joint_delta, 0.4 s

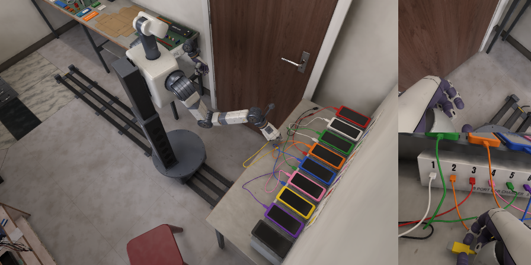R joints 14 1 52 110 -17 -75 47, 418 -600 809, 45 -4 -89, -9 -100 0, 5, tips 18 33 106, 18 60 108, 7 45 65, -10 42 57, -22 41 52. L joints 15 27 -27 126 52 -96 54, 365 63 841, -51 -44 -74, -86 21 47, 14, tips 17 -26 106, 17 -67 108, 7 -43 74, -10 -40 66, -21 -39 60. Torso joints 662. Base. Camera -317 -1032 2104, 26 48 -84, 79 -60 -10

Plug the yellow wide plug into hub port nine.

R519535467594458390498495t500502499i501494497m500500500r500500500l500500500 L500500499500499500500501t500501501i500500500m500500500r500500500l501500499 B500500500
